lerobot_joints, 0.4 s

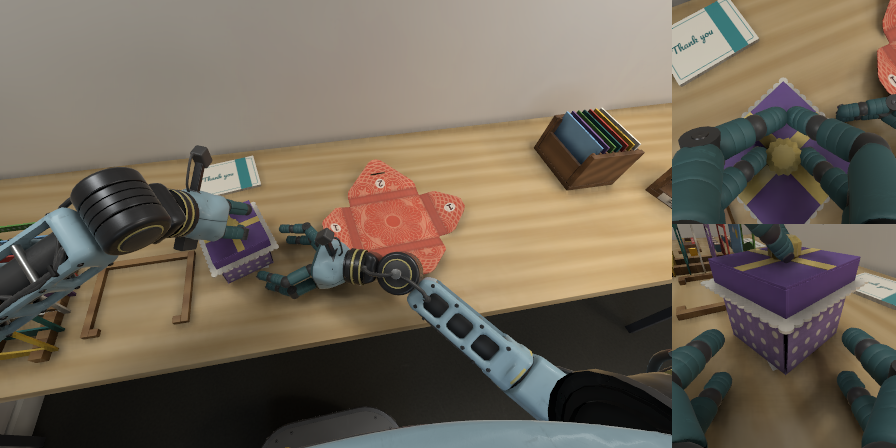R joints -5 23 -30 112 -109 34 -146, 429 29 33, 45 86 -24, 89 -46 0, 84, tips 19 -50 131, 19 49 131, -19 50 131, -19 -50 131. L joints 46 47 -55 129 43 -79 130, 476 94 113, 53 -28 -80, -46 -89 0, 0, tips 19 9 128, 19 -5 127, -19 -19 131, -19 19 131. Torso joints 654. Base. Head -11 54. Camera 123 -15 544, 57 -12 -81, -20 -98 0
{"right_j1.pos": -4.5, "right_j2.pos": 22.7, "right_j3.pos": -29.8, "right_j4.pos": 112.0, "right_j5.pos": -109.1, "right_j6.pos": 34.0, "right_j7.pos": -145.7, "right_grip.pos": 75, "right_thumb_x.pos": 18.5, "right_thumb_y.pos": -50.2, "right_thumb_z.pos": 130.9, "right_index_x.pos": 18.6, "right_index_y.pos": 49.5, "right_index_z.pos": 131.3, "right_middle_x.pos": -18.6, "right_middle_y.pos": 50.4, "right_middle_z.pos": 131.1, "right_ring_x.pos": -18.6, "right_ring_y.pos": -50.0, "right_ring_z.pos": 130.9, "left_j1.pos": 45.8, "left_j2.pos": 47.0, "left_j3.pos": -55.0, "left_j4.pos": 128.7, "left_j5.pos": 42.8, "left_j6.pos": -78.6, "left_j7.pos": 130.2, "left_grip.pos": 0, "left_thumb_x.pos": 18.6, "left_thumb_y.pos": 8.7, "left_thumb_z.pos": 128.0, "left_index_x.pos": 18.6, "left_index_y.pos": -5.5, "left_index_z.pos": 126.9, "left_middle_x.pos": -18.6, "left_middle_y.pos": -19.5, "left_middle_z.pos": 131.3, "left_ring_x.pos": -18.6, "left_ring_y.pos": 19.1, "left_ring_z.pos": 131.2, "t1.pos": 654.0, "forward.pos": 0.0, "left.pos": 0.0, "turn_left.pos": 0.0, "pan.pos": -11.5, "tilt.pos": 54.4}

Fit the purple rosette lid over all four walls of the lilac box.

{"right_j1.pos": -4.5, "right_j2.pos": 22.7, "right_j3.pos": -29.8, "right_j4.pos": 112.0, "right_j5.pos": -109.1, "right_j6.pos": 34.0, "right_j7.pos": -145.6, "right_grip.pos": 74, "right_thumb_x.pos": 18.6, "right_thumb_y.pos": -49.8, "right_thumb_z.pos": 131.6, "right_index_x.pos": 18.6, "right_index_y.pos": 49.4, "right_index_z.pos": 131.3, "right_middle_x.pos": -18.6, "right_middle_y.pos": 50.2, "right_middle_z.pos": 131.7, "right_ring_x.pos": -18.6, "right_ring_y.pos": -50.3, "right_ring_z.pos": 131.4, "left_j1.pos": 45.6, "left_j2.pos": 47.1, "left_j3.pos": -55.1, "left_j4.pos": 128.5, "left_j5.pos": 42.8, "left_j6.pos": -78.3, "left_j7.pos": 130.0, "left_grip.pos": 35, "left_thumb_x.pos": 18.6, "left_thumb_y.pos": 30.5, "left_thumb_z.pos": 131.3, "left_index_x.pos": 18.6, "left_index_y.pos": -31.0, "left_index_z.pos": 131.2, "left_middle_x.pos": -18.6, "left_middle_y.pos": -30.5, "left_middle_z.pos": 131.2, "left_ring_x.pos": -18.6, "left_ring_y.pos": 30.3, "left_ring_z.pos": 131.1, "t1.pos": 653.8, "forward.pos": 0.1, "left.pos": 0.1, "turn_left.pos": 0.0, "pan.pos": -11.5, "tilt.pos": 54.4}
